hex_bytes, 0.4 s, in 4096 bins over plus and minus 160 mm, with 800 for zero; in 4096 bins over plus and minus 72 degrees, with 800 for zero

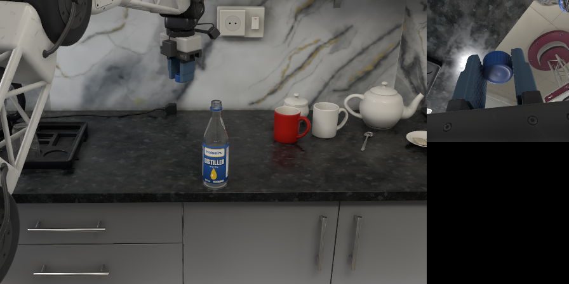R -76 434 1413, 0 100 0, 72 0 -69, 30. Camera 723, 0 40 92, 100 -1 0

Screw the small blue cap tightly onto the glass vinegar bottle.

961BF38C88097FB845FFF
